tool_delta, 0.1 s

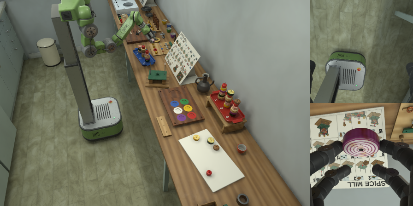R -14 1021 1795, 57 82 8, -16 1 99, 43, tips 18 -29 147, 18 29 147, -18 22 145, -18 -23 145. L -734 1134 2480, 0 100 0, 93 0 37, 126, tips 18 74 147, 18 -74 147, -18 -74 147, -18 74 147. Base. Camera 2141, 0 71 70, 100 0 0

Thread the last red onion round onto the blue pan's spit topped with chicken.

R500499499500500500485t500505499i500493498m500500501r500500500 L500499500500500500500 B500504500
